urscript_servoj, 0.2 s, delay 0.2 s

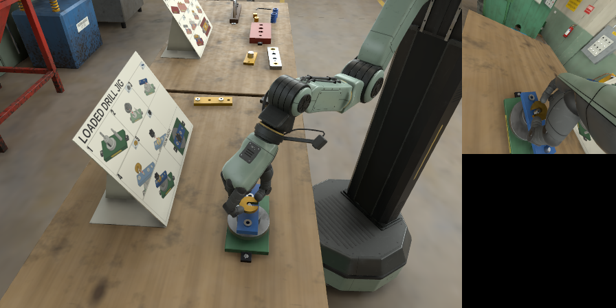R joints -16 30 82 -2 -74 3, 740 204 82, 0 1 -100, 98 22 0, 22, tips 22 28 129, 23 84 130, 8 54 76, -14 51 68. Torso joints 702. Base. Camera 1001 608 649, -36 -67 -65, -88 47 0
servoj([-0.2792, 0.5178, 1.4262, -0.0278, -1.2965, 0.0585])
rq_move(205)
set_thumb([0.022, 0.028, 0.129])
set_index([0.023, 0.084, 0.130])
set_middle([0.008, 0.054, 0.076])
set_ring([-0.014, 0.051, 0.068])
set_torso([0.702])
set_base([0.000, 0.000, 0.0000])

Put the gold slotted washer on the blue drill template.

servoj([-0.2796, 0.5118, 1.4064, -0.0282, -1.2691, 0.0600])
rq_move(239)
set_thumb([0.023, 0.043, 0.123])
set_index([0.025, 0.069, 0.124])
set_ring([-0.014, 0.051, 0.067])
set_base([0.000, 0.000, 0.0001])
